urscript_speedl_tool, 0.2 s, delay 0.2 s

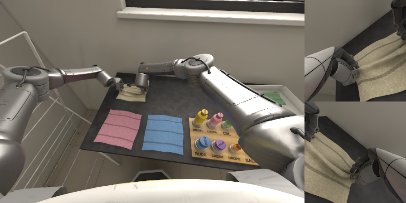R -67 651 604, 0 100 0, 9 0 100, 1, tips 18 46 133, 26 62 136, 6 63 135, -11 56 132. L -252 655 621, 0 100 0, -9 0 -100, 1, tips 19 -49 130, 26 -67 135, 6 -67 135, -11 -62 132. Base. Head -4 52. Camera 693, 0 79 61, 100 0 0

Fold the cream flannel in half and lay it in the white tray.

speedl(in_tool([-0.002, -0.002, -0.065, 0.00, 0.00, 0.00]), a=5) # right
rq_move(255) # right
set_thumb([0.000, 0.000, 0.000]) # right
set_index([0.000, 0.000, 0.000]) # right
set_middle([0.000, 0.000, 0.000]) # right
set_ring([0.000, 0.000, 0.000]) # right
speedl(in_tool([0.002, 0.001, -0.067, 0.00, 0.00, 0.00]), a=5) # left
rq_move(255) # left
set_thumb([0.000, 0.000, 0.000]) # left
set_index([0.000, 0.000, 0.000]) # left
set_middle([0.000, 0.000, 0.000]) # left
set_ring([0.000, 0.000, 0.000]) # left
set_base([0.000, 0.000, 0.00])
set_head([0.00, 0.00])
